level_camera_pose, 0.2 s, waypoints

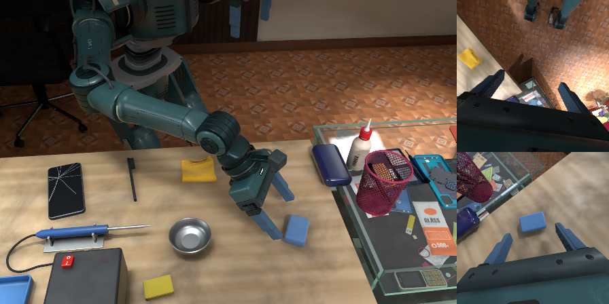R 117 599 474, 59 78 -22, -34 0 -94, 88. L 63 408 893, 0 100 0, 62 0 79, 110. Camera 1597, 2 68 73, 100 -2 0
R529650369559578478466500406088 L516602473500600500562500579110

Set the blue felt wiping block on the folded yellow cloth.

R533653367560577479467500406084
